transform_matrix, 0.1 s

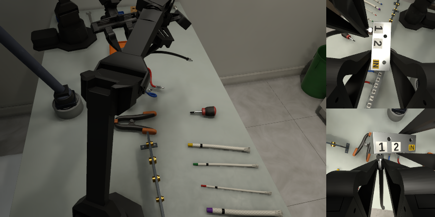R 278 -77 240, -36 5 -93, -17 98 12, 10. L 235 -38 233, 11 -69 -71, -98 -18 2, 30. Camera 151 -651 672, 20 62 -76, 95 -32 0
right matrix: -0.917 -0.174 -0.358 0.278 -0.204 0.978 0.048 -0.077 0.341 0.117 -0.933 0.240; gripper: 0.010
left matrix: 0.140 -0.984 0.113 0.235 -0.698 -0.180 -0.693 -0.038 0.702 0.018 -0.712 0.233; gripper: 0.030

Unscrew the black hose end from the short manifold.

right matrix: -0.897 -0.168 -0.410 0.278 -0.291 0.920 0.261 -0.077 0.334 0.353 -0.874 0.240; gripper: 0.006
left matrix: 0.140 -0.984 0.114 0.235 -0.698 -0.180 -0.693 -0.038 0.702 0.018 -0.712 0.233; gripper: 0.026
